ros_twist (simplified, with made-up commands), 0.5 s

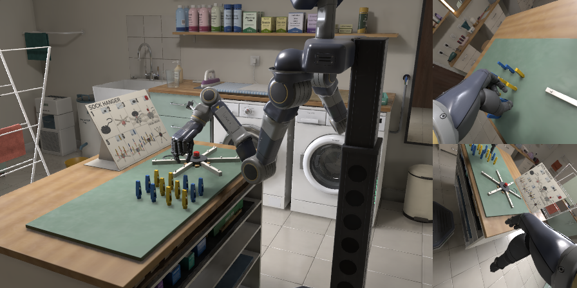R 270 -402 172, 0 0 -100, 71 71 0, 96, tips 15 -12 123, 21 106 124, 4 106 125, -13 107 122, -28 104 102. L 460 201 120, -1 -1 -100, -49 -87 1, 12, tips 15 -28 125, 15 -66 125, 6 -44 74, -10 -40 66, -22 -39 60. Base. Camera -248 1390 603, 42 -86 -30, -90 -43 -1

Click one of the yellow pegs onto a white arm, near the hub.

right_twist: {linear: {x: 0.000, y: 0.000, z: 0.000}, angular: {x: 0.00, y: 0.00, z: 0.00}}
right_gripper: {position: 0.096}
right_thumb: {thumb_x: 0.000, thumb_y: 0.000, thumb_z: 0.000}
right_index: {index_x: 0.000, index_y: 0.000, index_z: 0.000}
right_middle: {middle_x: 0.000, middle_y: 0.000, middle_z: 0.000}
right_ring: {ring_x: 0.000, ring_y: 0.000, ring_z: 0.000}
right_little: {little_x: 0.000, little_y: 0.000, little_z: 0.000}
left_twist: {linear: {x: -0.056, y: 0.248, z: -0.005}, angular: {x: 0.00, y: -0.01, z: 0.79}}
left_gripper: {position: 0.012}
left_thumb: {thumb_x: 0.000, thumb_y: 0.000, thumb_z: 0.000}
left_index: {index_x: 0.000, index_y: 0.000, index_z: 0.000}
left_middle: {middle_x: 0.000, middle_y: 0.000, middle_z: 0.000}
left_ring: {ring_x: 0.000, ring_y: 0.000, ring_z: 0.000}
left_little: {little_x: 0.000, little_y: 0.000, little_z: 0.000}
cmd_vel: {linear: {x: 0.000, y: 0.000}, angular: {z: 0.000}}
